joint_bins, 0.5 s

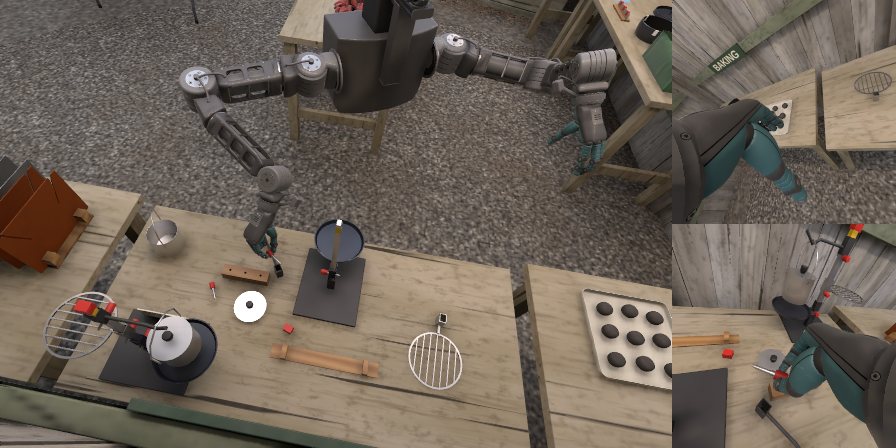R joints 73 96 -85 122 -136 68 -71, 472 -505 168, 27 13 -95, 44 -90 0, 4, tips 15 32 125, 16 58 125, 6 44 67, -10 41 59. L joints 81 59 -46 104 69 -97 35, 556 324 418, 0 0 -100, -100 0 0, 96, tips 15 12 123, 21 -106 124, 4 -106 125, -13 -107 122. Torso joints 241. Base. Camera 954 -529 1063, -49 23 -84, 33 94 7

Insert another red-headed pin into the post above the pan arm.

131 125 141 127 158 96 56 0 128 128 128 128 128 128 128 128 128 128 128 128 128 128 128 128 128 128 128 255 128 128 128 128 128 128 128 128 128 128 128 128 128 128 128 128
